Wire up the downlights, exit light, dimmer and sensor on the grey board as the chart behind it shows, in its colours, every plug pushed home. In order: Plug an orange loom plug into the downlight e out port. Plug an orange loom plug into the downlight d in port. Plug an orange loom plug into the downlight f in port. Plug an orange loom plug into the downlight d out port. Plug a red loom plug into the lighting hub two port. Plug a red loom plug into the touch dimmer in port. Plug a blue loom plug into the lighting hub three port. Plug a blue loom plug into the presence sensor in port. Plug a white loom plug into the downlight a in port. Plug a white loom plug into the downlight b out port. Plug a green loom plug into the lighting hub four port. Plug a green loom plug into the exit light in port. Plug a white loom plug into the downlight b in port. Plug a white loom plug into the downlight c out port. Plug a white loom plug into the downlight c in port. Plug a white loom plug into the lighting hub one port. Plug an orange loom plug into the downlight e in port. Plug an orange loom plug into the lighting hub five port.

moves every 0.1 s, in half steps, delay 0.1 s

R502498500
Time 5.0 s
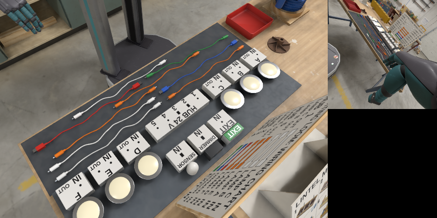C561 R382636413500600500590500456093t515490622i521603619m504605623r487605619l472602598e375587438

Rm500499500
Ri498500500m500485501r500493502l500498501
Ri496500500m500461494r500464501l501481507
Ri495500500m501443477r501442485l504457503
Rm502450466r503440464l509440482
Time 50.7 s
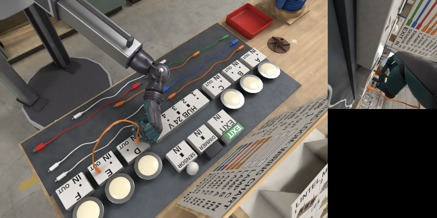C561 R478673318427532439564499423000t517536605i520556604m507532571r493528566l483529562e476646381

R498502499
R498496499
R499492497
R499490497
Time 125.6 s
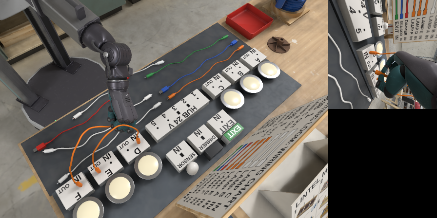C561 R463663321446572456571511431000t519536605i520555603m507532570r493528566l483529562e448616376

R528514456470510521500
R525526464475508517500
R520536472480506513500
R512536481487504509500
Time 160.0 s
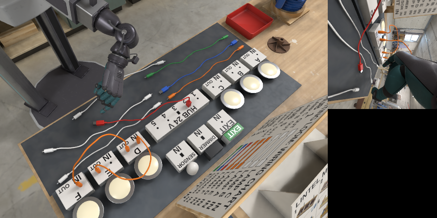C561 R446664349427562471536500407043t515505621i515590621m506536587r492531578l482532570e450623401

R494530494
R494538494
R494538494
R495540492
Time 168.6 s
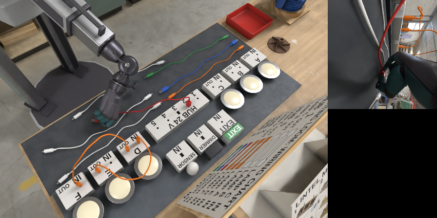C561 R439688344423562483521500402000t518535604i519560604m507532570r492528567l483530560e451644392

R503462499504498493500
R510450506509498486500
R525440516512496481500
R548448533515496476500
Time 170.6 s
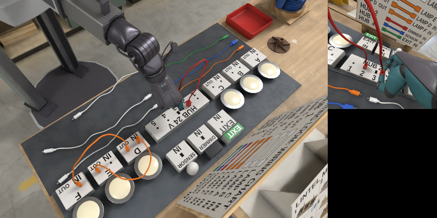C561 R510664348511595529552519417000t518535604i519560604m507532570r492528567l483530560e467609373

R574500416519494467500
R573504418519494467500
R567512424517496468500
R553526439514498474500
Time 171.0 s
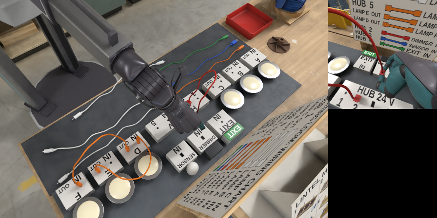C561 R526664332531585542560517422000t518535604i519560604m507532570r492528567l483530560e473614350

R538536455510498480500
R521538473505500489500
R510532488503500495500
R503516495
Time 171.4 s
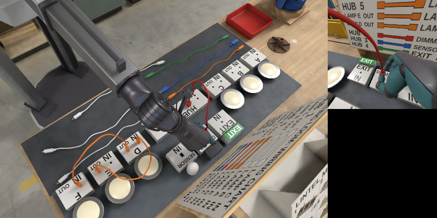C561 R534670324540578548563515424000t518535604i519560604m507532570r492528567l483530560e476624337

R501508498
hold
hold
hold
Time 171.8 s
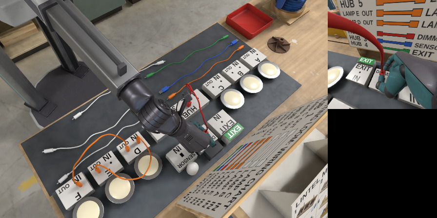C561 R534672324540578548564515424000t518535604i519560604m507532570r492528567l483530560e477626337

R499506497501502498500
R498510499
R498510499
R500508500
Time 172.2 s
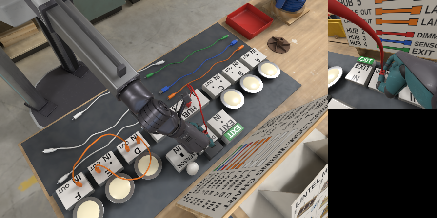C561 R534673324541577549563514424000t518535604i519560604m507532570r492528567l483530560e476627337

R501506498
R500504500
R500506500
R500508500
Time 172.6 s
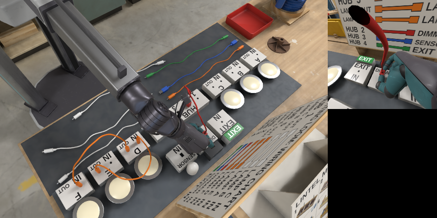C561 R534675324541577548563514424000t518535604i519560604m507532570r492528567l483530560e476629337

R501508498
R501506498
hold
R500504500
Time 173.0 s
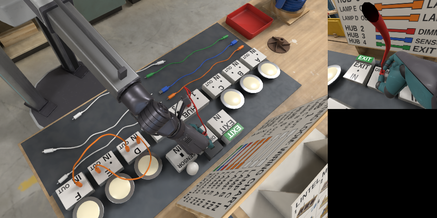C561 R534676324541577548563514424000t518535604i519560603m507532570r492528567l483530560e476630336

hold
hold
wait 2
R500506500t500506497i500495498m500504516r499503510l499503510
R500510500t501513493i502489494m500502512r499502507l500502507
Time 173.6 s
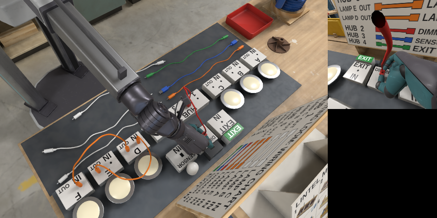C561 R534676324541577548563514424000t518535604i519560603m507532570r492528567l483530560e476630336

R502514501t502520487i503482488m500501504r500501500l500501502
R502514501t503521487i503481487m500499496r500499496l502500496
R502514501r500499496
R500516500m500499496r500499496l501500496
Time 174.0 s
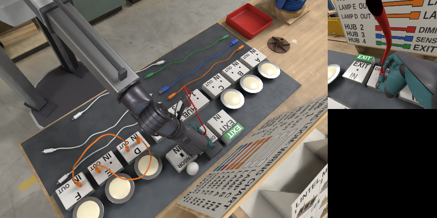C561 R534677324541577548563514424000t518535604i520559603m507534579r492530572l482531564e476631336

R500518500i503483488m500499496r500499496l501500496
R500518500
R502516501m500499496r500500496l500500497
R502516501
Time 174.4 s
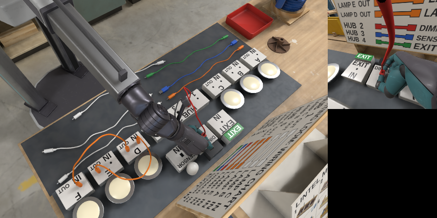C561 R534678324541577548563514424000t518535604i520559603m507532574r492529568l483531559e476632336

Rt502521487i503483489m500500497r500500496
hold
hold
hold
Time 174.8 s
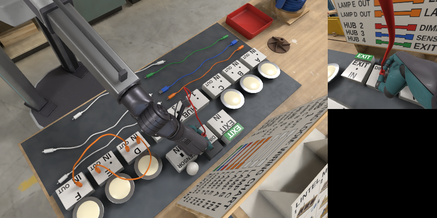C561 R534678324541577548563514424000t518535604i519559603m507532571r492529565l483531557e476633336

hold
hold
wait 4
R501502498t501513493i502489494
Rt500502499i500498499r500500499
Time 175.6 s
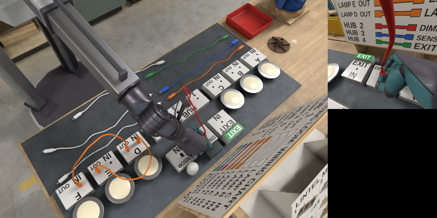C561 R534678324541577548563514424000t518535604i519559603m507532571r492529564l483531556e476633336

R500504500t500499500i500501500r500500501
Rr499500500
Rt500499500r500500499
R501504498501500498500t500499500i500501500r500500499
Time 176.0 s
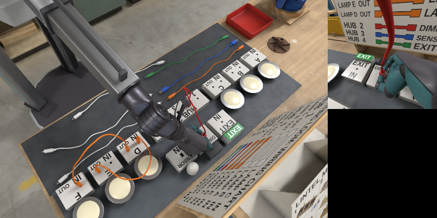C561 R534678324541577548563514424000t518534605i519561603m507532571r492529565l483531557e476632337

Rt500495501i500504501
Rt499492501i499508502m500500505r500500503l500500502
Rm500502509l500500508
Rt499498499i499503501m500503510r499502509l500500506
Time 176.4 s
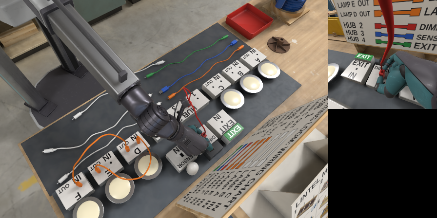C561 R534679324542577548563514424005t518528605i519565604m507532572r492529565l483531557e476633336

R499500502m499503509l500501509
Rm499502507r500501505l500501505
R502500501t500501499r500501503l500501504
Rm500501503r500501503l500501502
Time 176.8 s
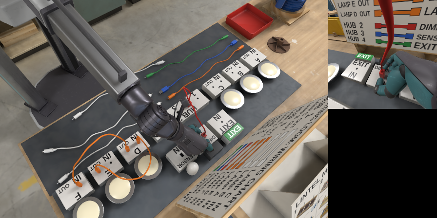C561 R534679324542577549563514424011t517526605i518569605m506535584r491530575l482531566e476633337

Rl500501502
Rl500501502
R496490495l500500503
R488472485l500500502
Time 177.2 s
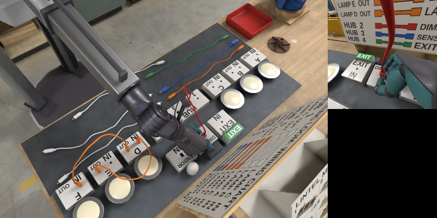C561 R534679324542577549563514424010t517527604i518569605m506536586r491531578l482532569e476633337

R472454487
R454444502
R440450528
R434468556
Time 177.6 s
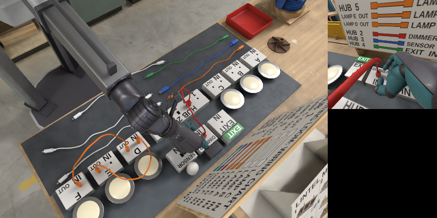C561 R526669323542577548563514423010t517527604i518568605m506536586r491531578l482532570e471625336

R434482574
R436488580
R434488582
R434488582
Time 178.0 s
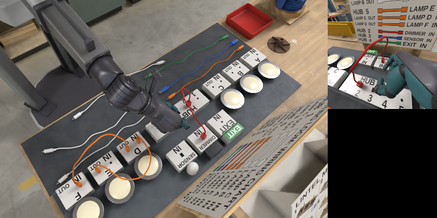C561 R512664339542577548563513423010t517527604i518568605m506536586r491531578l482532570e456620351

R434490582
R433490581
R438490577
R447492566
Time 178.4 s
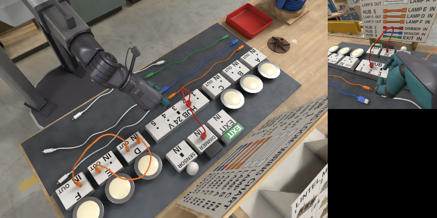C561 R497662357542577548563513423010t517527604i518568605m506536586r491531578l482532570e442617368

R458494552
R469496537
R482498522
R493500507
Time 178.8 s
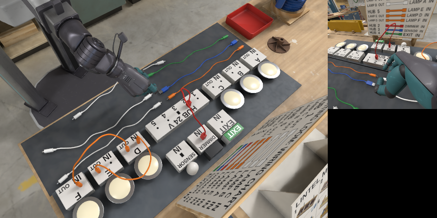C561 R489660367542577548563513423010t517527604i518568605m506536586r491531578l482532570e432615380

hold
hold
hold
B500501500
